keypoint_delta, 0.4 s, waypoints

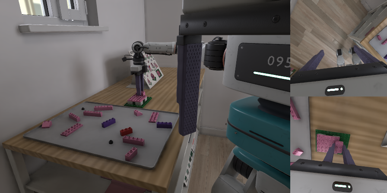R -40 335 1010, 0 100 1, 37 -1 93, 31. L 88 123 159, 0 100 0, -48 0 88, 128. Base. Camera 386, -1 34 94, 100 3 0

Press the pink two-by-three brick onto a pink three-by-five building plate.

R500500500494500486506500514 L501499499 B500500500
